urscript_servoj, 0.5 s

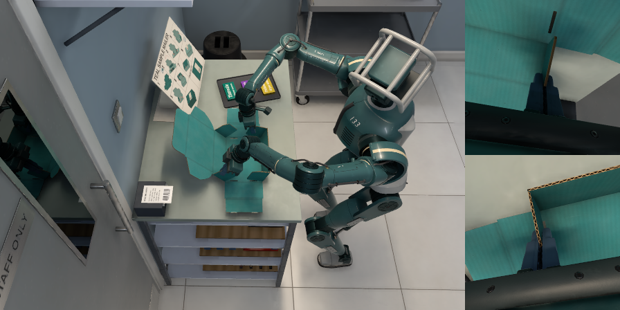R joints 101 24 -108 83 -69 84 -127, 476 -105 58, -19 1 -98, -2 100 1, 3. L joints 114 24 -127 91 -98 52 -108, 597 128 81, 50 1 -87, -1 100 0, 2. Torso joints 347. Base. Camera 517 1005 1438, 3 -58 -82, -100 -3 -1
servoj([1.7622, 0.4272, -1.8891, 1.4551, -1.2033, 1.4585, -2.2080]) # right
rq_move(249) # right
servoj([1.9935, 0.4171, -2.2131, 1.5892, -1.7031, 0.9002, -1.8877]) # left
rq_move(250) # left
set_torso([0.347])
set_base([0.000, 0.000, 0.0000])

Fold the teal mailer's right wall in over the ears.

servoj([1.7015, 0.3943, -1.9097, 1.3824, -1.2437, 1.4109, -2.2354]) # right
rq_move(255) # right
servoj([1.9898, 0.4164, -2.2047, 1.5821, -1.6845, 0.8987, -1.9102]) # left
rq_move(255) # left
set_torso([0.346])
set_base([0.000, 0.000, -0.0003])
